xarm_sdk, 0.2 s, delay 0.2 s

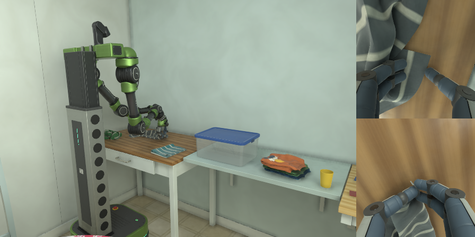R 523 -78 827, -7 1 -100, -98 20 7, 0, tips 0 -5 141, 12 6 144, -12 6 144. L 697 91 805, -5 0 -100, 100 0 -5, 29, tips 0 24 146, 12 -22 147, -12 -22 147. Base. Camera -984 -1546 1400, 74 64 -20, 65 -76 -2
right.set_servo_cartesian([523.2, -78.4, 826.7, 176.0, 0.0, -101.5])
right.set_gripper_position(0)
right.move_thumb(0.0, -5.2, 141.1)
right.move_index(11.5, 6.1, 144.1)
right.move_middle(-11.5, 6.4, 144.4)
left.set_servo_cartesian([696.6, 91.1, 805.2, -177.3, -0.2, 90.2])
left.set_gripper_position(198)
left.move_thumb(0.0, 24.1, 145.5)
left.move_index(11.5, -22.4, 146.6)
left.move_middle(-11.5, -22.3, 146.7)
base.move(0.0, 0.0, 0.0)

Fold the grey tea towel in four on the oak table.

right.move_thumb(0.0, 10.3, 132.7)
right.move_index(11.5, -7.6, 137.1)
right.move_middle(-11.5, -8.4, 137.4)
left.set_servo_cartesian([696.6, 91.1, 798.0, -177.3, -0.2, 90.3])
left.set_gripper_position(212)
left.move_thumb(0.0, 25.2, 145.5)
left.move_index(11.5, -23.9, 146.6)
left.move_middle(-11.5, -23.7, 146.7)
